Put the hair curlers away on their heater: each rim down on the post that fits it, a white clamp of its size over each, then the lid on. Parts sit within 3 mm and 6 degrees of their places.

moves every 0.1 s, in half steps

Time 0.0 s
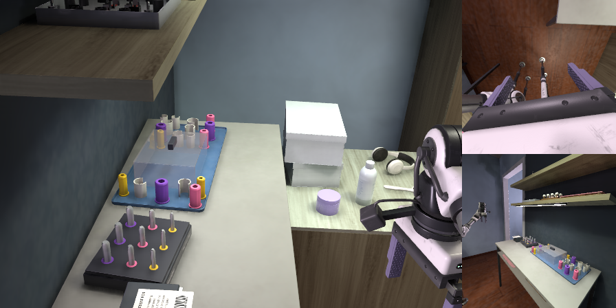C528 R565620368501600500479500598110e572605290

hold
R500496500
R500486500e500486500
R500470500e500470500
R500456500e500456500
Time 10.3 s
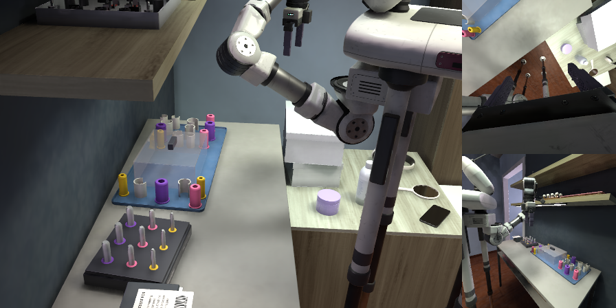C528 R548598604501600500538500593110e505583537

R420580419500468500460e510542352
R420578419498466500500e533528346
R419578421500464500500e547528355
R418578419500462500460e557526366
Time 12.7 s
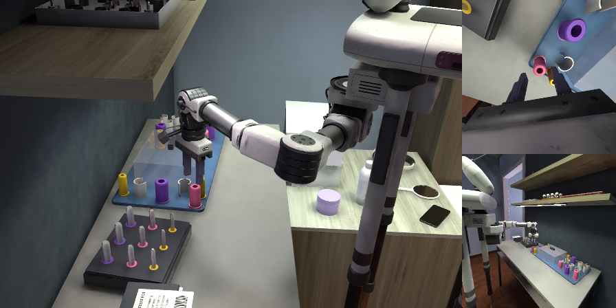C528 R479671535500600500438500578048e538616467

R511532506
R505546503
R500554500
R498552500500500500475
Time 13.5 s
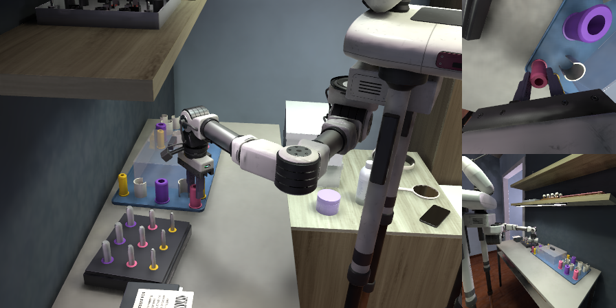C528 R480684536500600500438500578030e538622467

hold
R500502500
hold
R500502500500500500490
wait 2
R500474500
R500442498
R496406491
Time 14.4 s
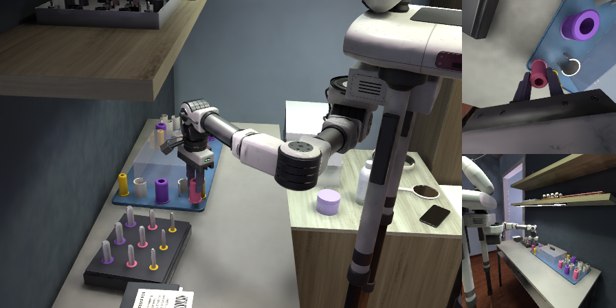C528 R480677535500600500438500578030e538620467

R492388479
R484388456
R474402434
R463432409
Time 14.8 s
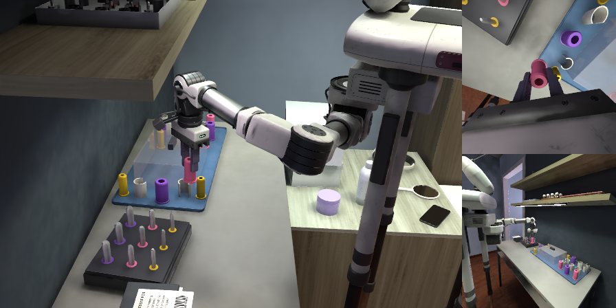C528 R476658528500600500438500578030e542610466

R456458392
R454482382
R451494379
R451500379
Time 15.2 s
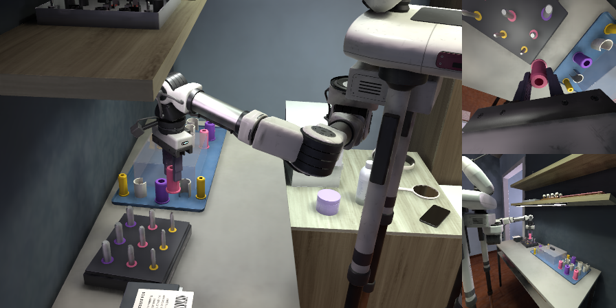C528 R466652502500600501438500578030e546609464

R451502379
R451502379
R451502379
R450504379
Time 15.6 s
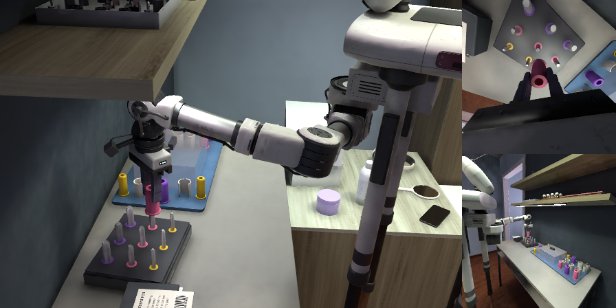C528 R457652478500600501438500578030e545610464

R453508385
R460514406
R471518432
R483516464
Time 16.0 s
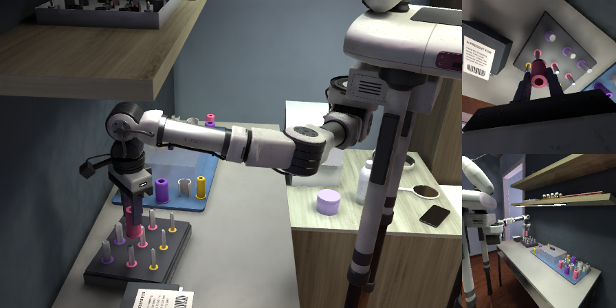C528 R450655462500600501438500578030e539611467

R494508487
hold
hold
R494502499
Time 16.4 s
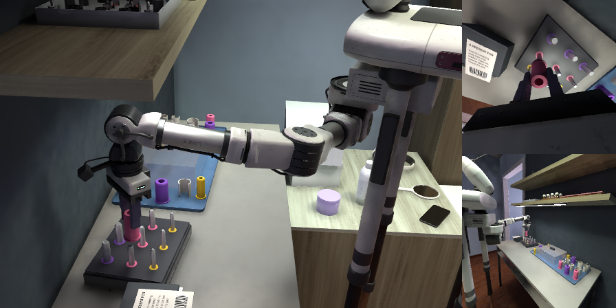C528 R449656460500600500438500578030e538612468

R487506498
R487514498498500500500
R494524501
R500532500
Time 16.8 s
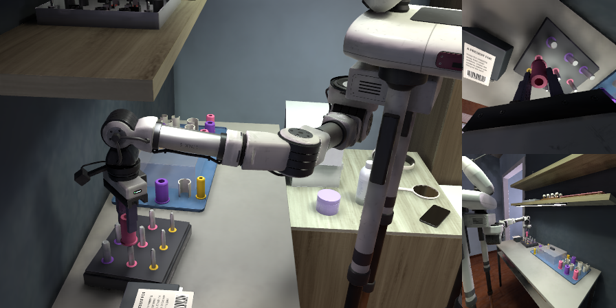C528 R448659460500600499438501578030e537613469

R502538498
R500546498
R500554500
R500554500
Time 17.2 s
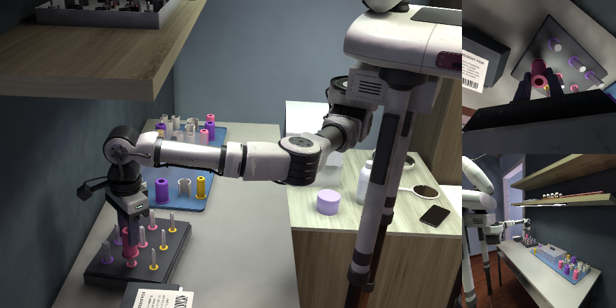C528 R448669460500600499437501578030e537617467

R500548500500500500510
R500532500500500500509
R500518500
R500508500
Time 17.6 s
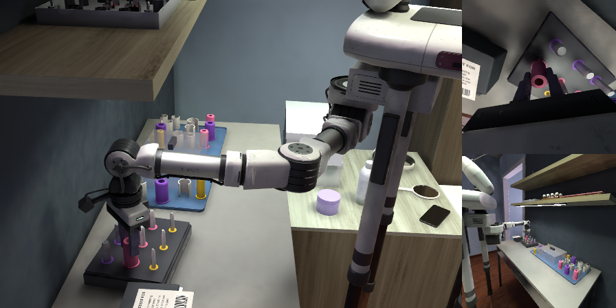C528 R448674460500600499438501578035e538621467

hold
hold
hold
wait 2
R500470500
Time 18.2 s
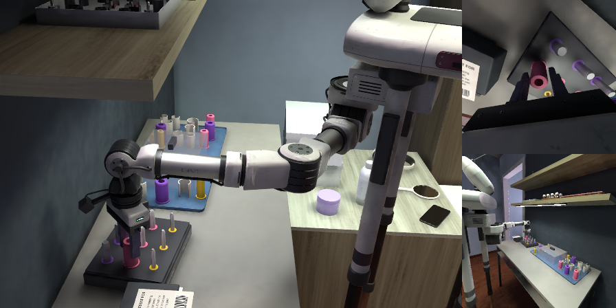C528 R448675460500600499438501578039e538621467

R503442506
R512428530500506500500
R526442562500512500503
R538470595500520500500
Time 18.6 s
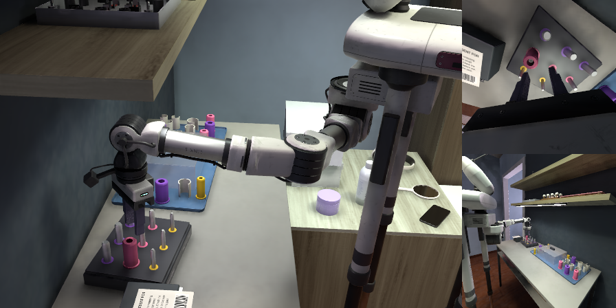C528 R451662468499600499442501581039e540615466

R547496613500528500500
R551512625502534498500
R552518627502538498500
R550518627502540498500e507516495
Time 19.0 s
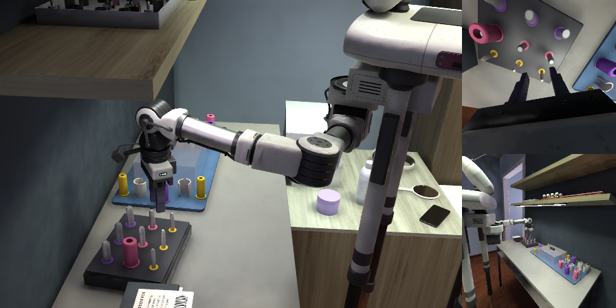C528 R461664492499600499462501593042e546615463

R550520627502542500500e500518498
R550518627502544500500e489514504
R552520627502544498500e481514508
R550518627502542498500
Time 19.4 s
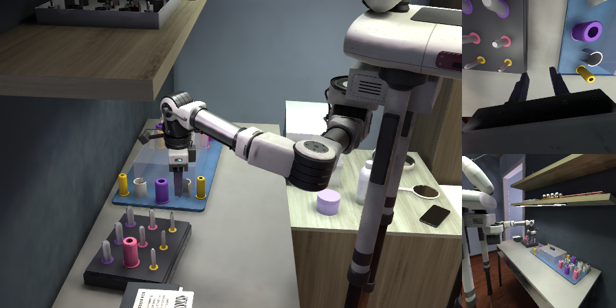C528 R471667517500600499491501600042e544618464

R550520627502538500500
R550522627502536500500
R549524621500532500500
R538526599500524498500
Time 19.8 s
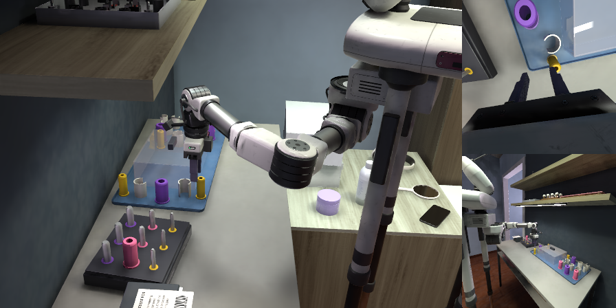C528 R481672542499600499515501599042e536619468

R527526568502516498500
R514518534502508500500
hold
hold
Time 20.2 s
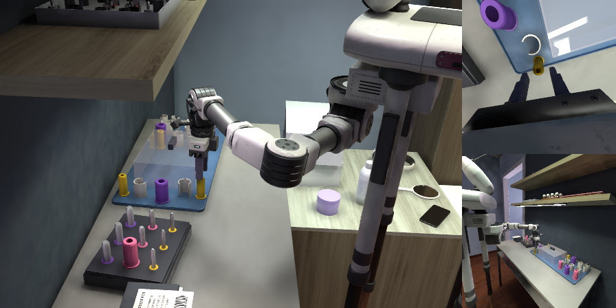C528 R483675548500600500520500598042e531621471

R500500500
hold
R498506500
R498518500
R498532500
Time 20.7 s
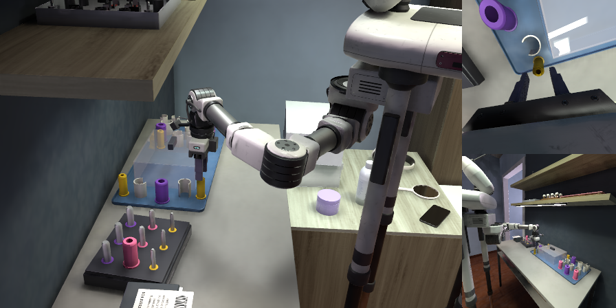C528 R483675548500600500520500598042e531622471

R498544500
R498542500500500500474
R500530500
R500514500
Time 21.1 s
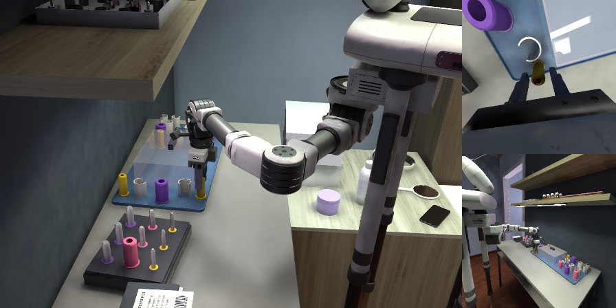C528 R483684548500600500520500598042e531625471

R500506500
hold
hold
hold
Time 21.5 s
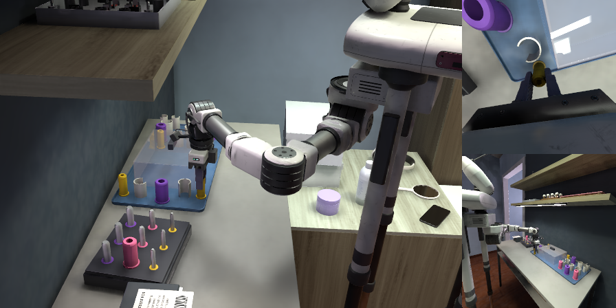C528 R483684548500600500520500598024e531626471

hold
hold
R500472500
R500440498
R498402490500498500490
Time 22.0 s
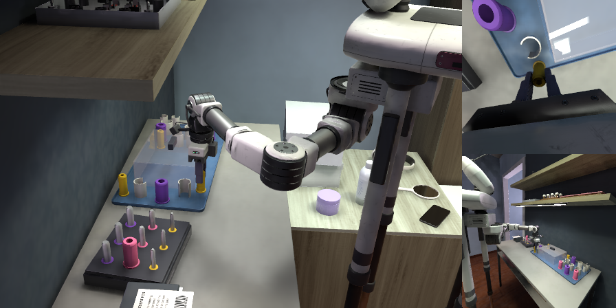C528 R483677548500600500520500598024e531623471

R496386476500494500500e513448496
R487386452500488500500e526454487
R480404426500484498500e545440480
R473434399500480498500e560438475
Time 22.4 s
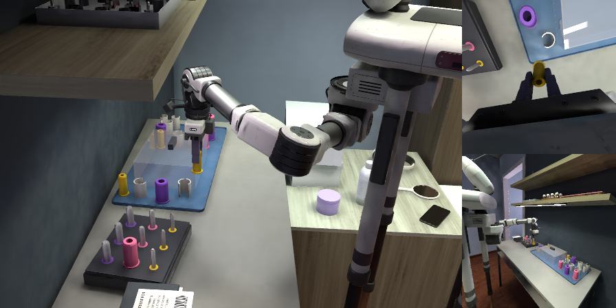C528 R481658539500600500513500599024e536612469

R470460381500478500500e564460472
R467484372500476500500
R467496372500476500500
R465504372498478500500
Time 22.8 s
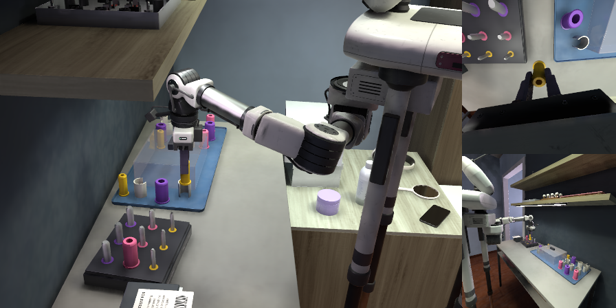C528 R473653512500600501495499600024e547608464

R467506376498480500500
R473514397498484500500
R480518426498490500500
R489514463
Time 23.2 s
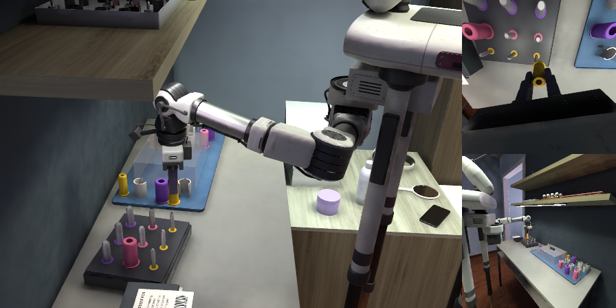C528 R468655493500600500486500599024e552610461

R496506487500498500500
hold
hold
R498514500
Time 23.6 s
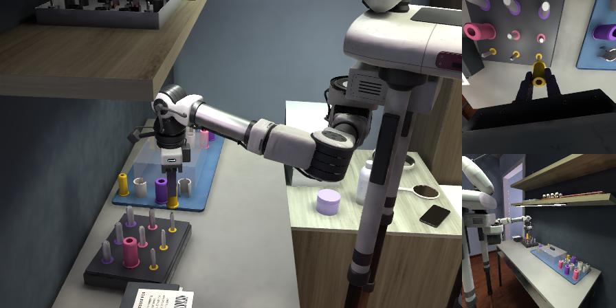C528 R468656493500600500485500599024e552611461

R494528501498500502500
R494538501
R498538500
R502546500
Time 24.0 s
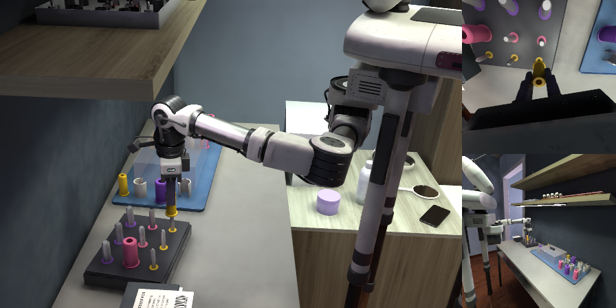C528 R467662493499600499485500599024e552614461

R500554500
R498554500
R500548500500500500510
R500532500500500500508
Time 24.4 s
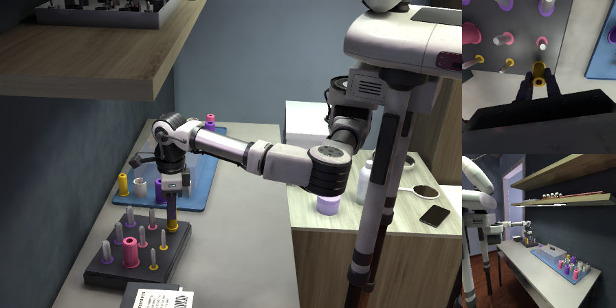C528 R468672493499600499485500599024e552619460

R500520500
hold
hold
hold
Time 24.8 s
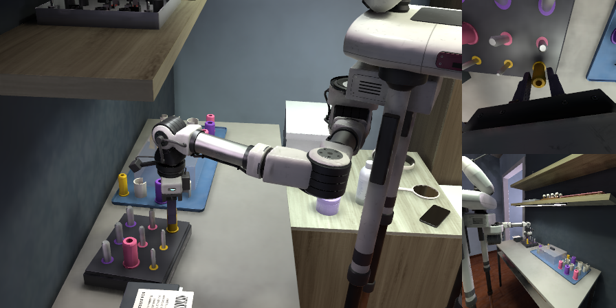C528 R468675493499600499485500599032e552620460

hold
hold
R500472500
R499442504
R494412523500498500500
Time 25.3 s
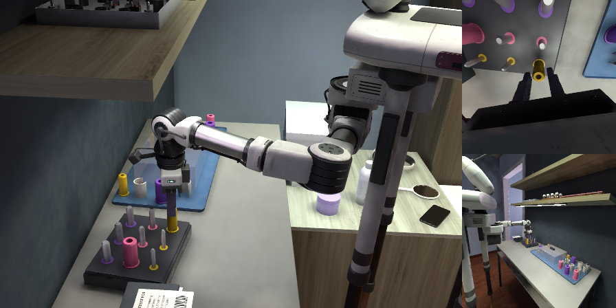C528 R467667493499600499485500599032e552617460

R489404549500494500522
R479422583500488500500
R471452609500482500500
R468482624502480500500
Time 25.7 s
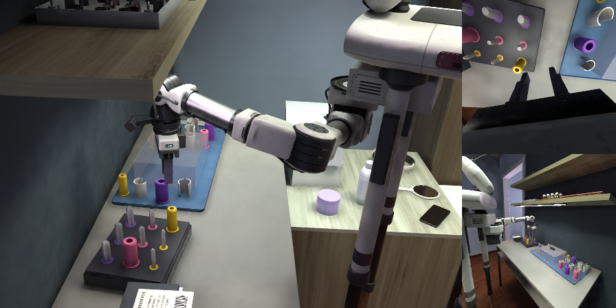C528 R463654510499600499476501597047e543609466

R466496626502478500500
R466516624502478500500
R467536620502476500500
R473568598502478500500
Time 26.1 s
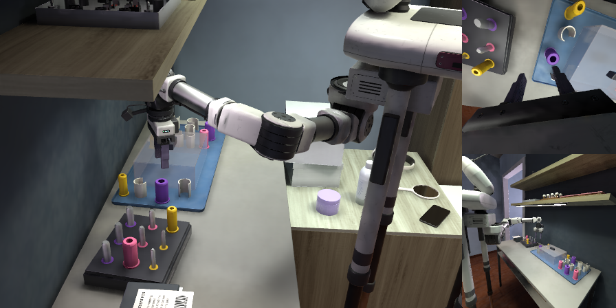C528 R456658535500600500461500592054e528607476

R481592573502480500500
R489592541500486500500
R495574519500492502500
R499540504500496502500
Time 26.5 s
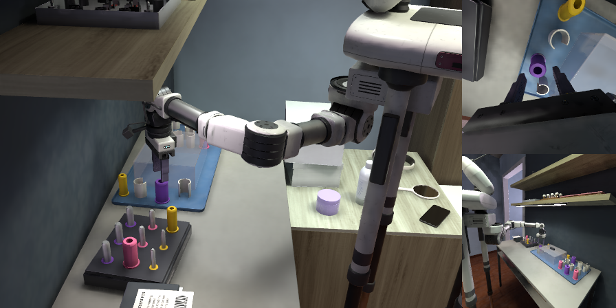C528 R454674542500600500453500588054e521614481

R500516500
hold
hold
hold
R500508498
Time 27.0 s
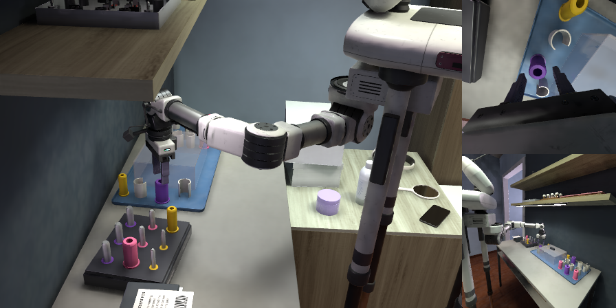C528 R454676543500600500453500588054e521616481

R502520498
R502536498
R502542498500500500475
R500536498
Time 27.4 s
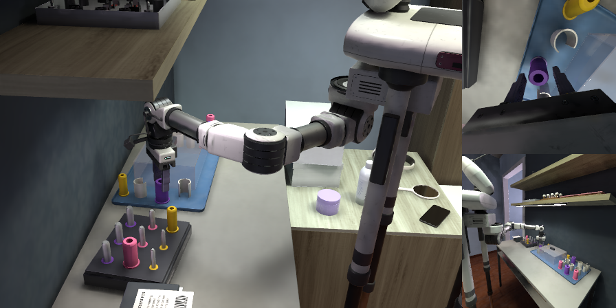C528 R455683542500600500453500588052e521618480

R500524500
hold
hold
hold
hold
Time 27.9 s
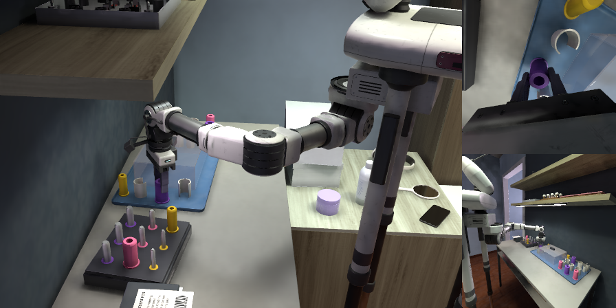C528 R455684542500600500453500588036e521620480

R500480500500500500490
R500450498
R499410492
R497390482
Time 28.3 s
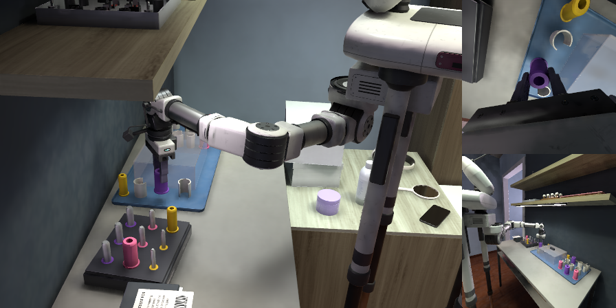C528 R454672541499600500452500588036e521615480

R489386463
R483398442
R477422417
R473450397
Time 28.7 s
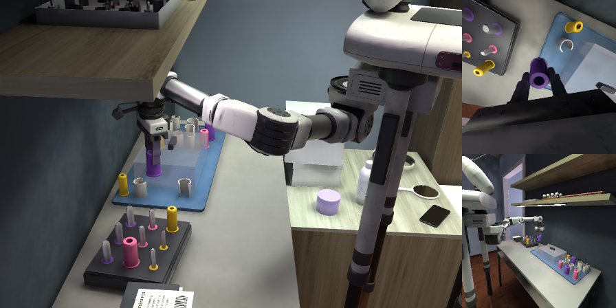C528 R451655531500600500453499588036e525606479

R467476386
R466492382
R466498380
R466500380
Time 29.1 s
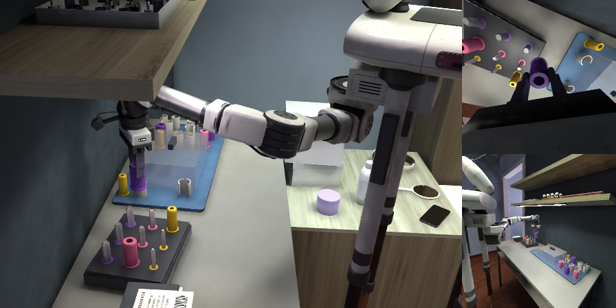C528 R444651505500600501453499588036e528606476

R466504380
R467508384
R473514405
R480516435
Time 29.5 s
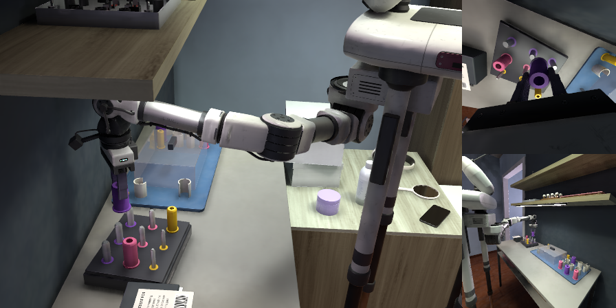C528 R438653485500600501452499588036e527608476

R490514467
R496506489
hold
hold
R496514499
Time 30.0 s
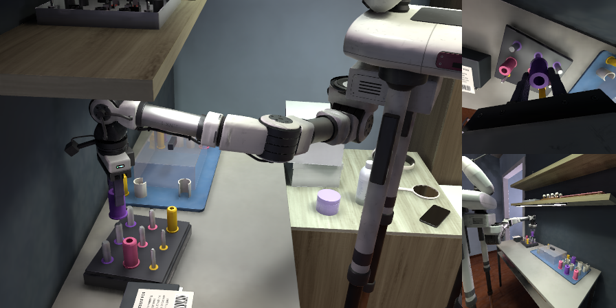C528 R437655481500600500453500588036e527609477

R495530497
R497540496
R500540498
R500546500
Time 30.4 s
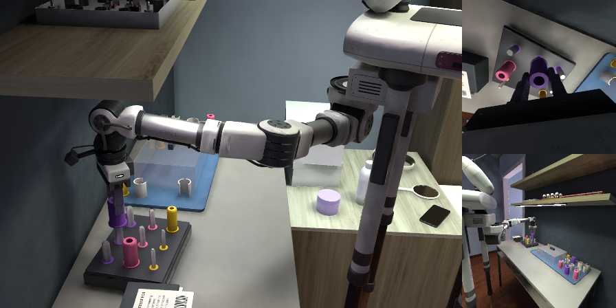C528 R437661480500600500452500588036e527612476

R500554500
R500554500
R500548500502500500510
R500532500500500500509
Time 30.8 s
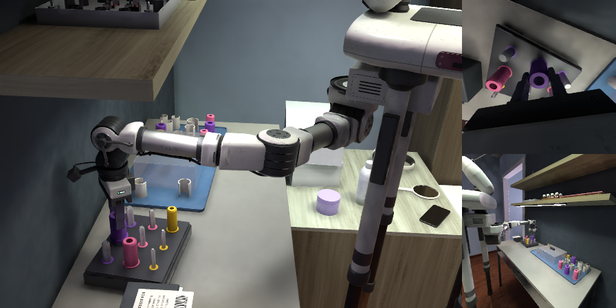C528 R437672480500600500453500588036e527617475

R500518500
R500506500
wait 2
R500500500
hold
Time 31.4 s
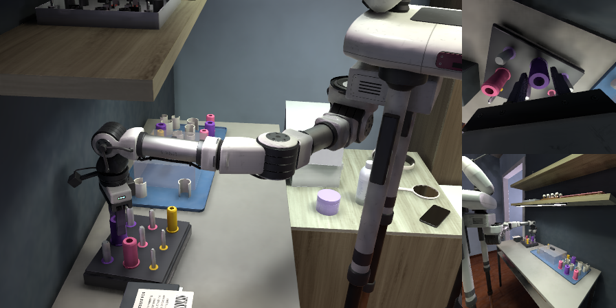C528 R437674480500600500453500588045e527618475

hold
R500472500
R499444506
R495426529500504502500
R490432559499508504496
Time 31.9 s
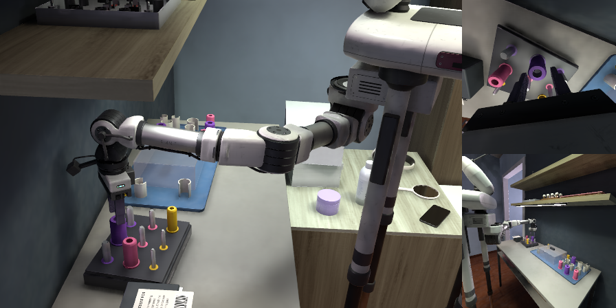C528 R437667481500600500453500588045e527614476

R482454593497514507500
R479478618494520509500
R477496628494524513500
R475498629495528515500
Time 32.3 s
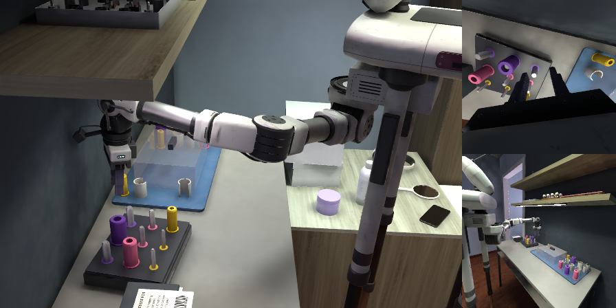C528 R432659503493600497465500594041e523610480

R476498626497528515500
R477500630497530515500
R475506631497528517500
R474516627499528516500
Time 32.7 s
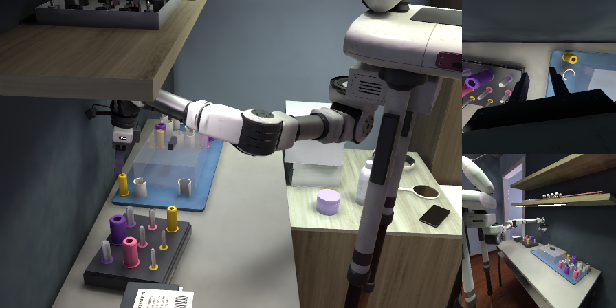C528 R428659529482598497484500599041e517610486

R478542614499526516500
R481566597499524514500
R487574563500518510500
R494564532501512506500
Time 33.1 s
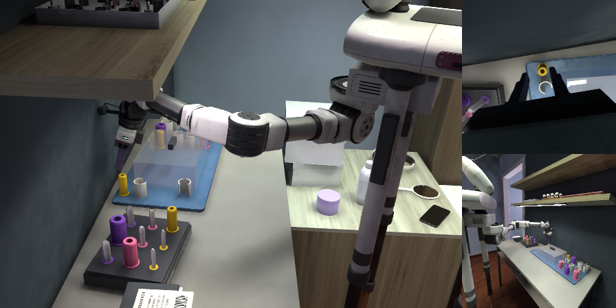C528 R424670549472596500500501600041e511615493

R499540508
R500516502500502502500
hold
hold
